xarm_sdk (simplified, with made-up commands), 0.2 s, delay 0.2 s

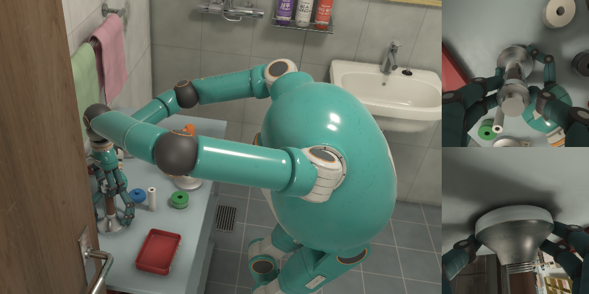R 586 66 781, -2 71 -70, -99 6 9, 73, tips 0 -48 145, 12 48 147, -12 36 146. L 586 64 910, 0 -1 -100, 70 -72 0, 26, tips 0 21 144, 12 -21 146, -12 -22 146. Base. Camera 361 991 1766, -7 -79 -60, -100 4 6
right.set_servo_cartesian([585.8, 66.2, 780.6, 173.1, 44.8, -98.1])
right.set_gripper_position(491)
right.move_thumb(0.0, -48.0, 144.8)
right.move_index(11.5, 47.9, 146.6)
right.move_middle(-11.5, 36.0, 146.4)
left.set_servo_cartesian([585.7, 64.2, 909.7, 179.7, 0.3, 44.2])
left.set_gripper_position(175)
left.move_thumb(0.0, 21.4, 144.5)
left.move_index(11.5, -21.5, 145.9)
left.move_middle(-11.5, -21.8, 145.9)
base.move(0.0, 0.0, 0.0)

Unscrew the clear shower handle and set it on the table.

right.set_servo_cartesian([585.1, 66.0, 777.8, 173.7, 44.4, -97.7])
right.set_gripper_position(391)
right.move_thumb(0.0, -11.9, 137.8)
right.move_index(11.5, 17.9, 142.5)
right.move_middle(-11.5, 6.1, 138.5)
left.set_servo_cartesian([585.6, 66.0, 911.0, 180.2, 0.4, 96.1])
left.set_gripper_position(76)
left.move_thumb(0.0, -8.7, 129.2)
left.move_index(11.5, 3.4, 135.9)
left.move_middle(-11.5, 0.6, 137.3)
base.move(-0.1, 0.2, 0.0)
